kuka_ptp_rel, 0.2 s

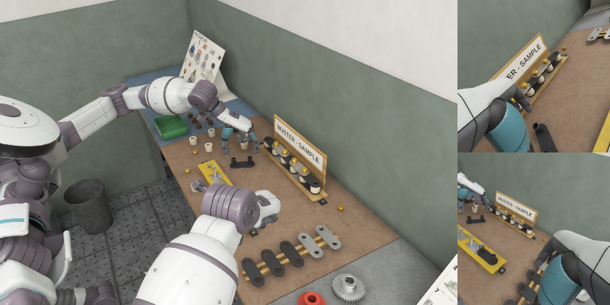R joints 148 83 -93 120 -82 65 -150, 635 -334 1024, -6 25 -97, 97 26 0, 54, tips 22 7 153, 21 108 155, 9 54 93. L joints 121 46 -75 105 71 -70 32, 807 109 931, 0 -1 -100, -88 47 -1, 62, tips 22 -2 153, 21 -114 155, 9 -55 93. Torso joints 276. Base. Camera 391 -887 1693, 28 76 -58, 91 -41 -10

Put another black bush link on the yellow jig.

R: GRIP(53.5)
L: PTP_REL {A1 -0.57, A2 0.41, A3 -0.10, A4 0.07, A5 -1.12, A6 0.25, A7 1.15}
L: GRIP(61.4)
